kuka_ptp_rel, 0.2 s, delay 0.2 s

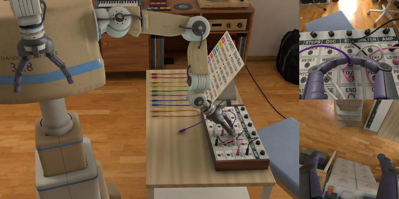R joints 142 -12 -95 79 -83 52 92, 284 11 1239, 0 0 -100, 0 100 0, 126, tips 0 -74 146, 0 74 147. L joints 39 84 -103 94 -16 -54 -104, 191 715 827, 17 70 -70, 97 -25 -2, 3, tips 0 10 130, 0 -9 131. Torso joints 581. Base. Camera 1145 78 1732, -79 22 -57, 28 96 -2

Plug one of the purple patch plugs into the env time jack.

R: PTP_REL {A1 0.05, A2 -0.17, A3 -0.11, A4 -0.22, A5 0.01, A6 0.10, A7 -0.10}
L: PTP_REL {A1 -0.27, A2 -0.44, A3 -0.18, A4 -0.55, A5 0.42, A6 0.15, A7 0.03}
L: GRIP(0.5)
L: SET_thumb({thumb_x 0.0, thumb_y 3.2, thumb_z -0.7})
L: SET_index({index_x 0.0, index_y -2.8, index_z -0.5})
